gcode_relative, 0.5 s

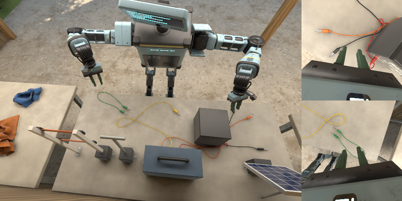R 386 -383 230, 32 14 -94, 42 -91 0, 31. L 437 495 118, 37 15 -91, 42 -91 2, 31. Base. Camera 930 19 997, -50 -7 -86, -9 100 -2

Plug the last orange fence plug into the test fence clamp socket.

T2 G91 G1 X0.3 Y66.7 Z8.3 A0.2 B-1.0 C15.5 S31.5
